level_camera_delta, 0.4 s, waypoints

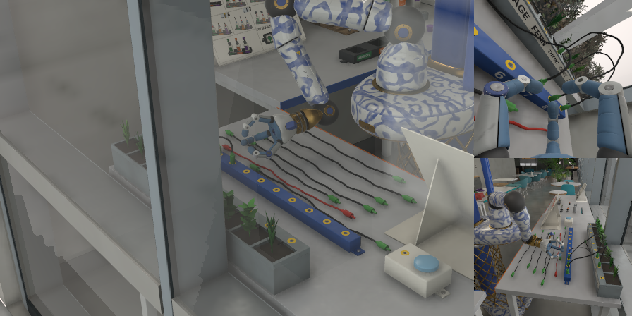R -27 933 1842, -92 15 -37, -39 -49 78, 34, tips 0 -25 132, 21 12 132, -22 13 133. Base. Camera 1013, -2 47 88, 100 5 0

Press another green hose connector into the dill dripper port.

R480450530499474501501t500499500i501500500m500500500 B500500500
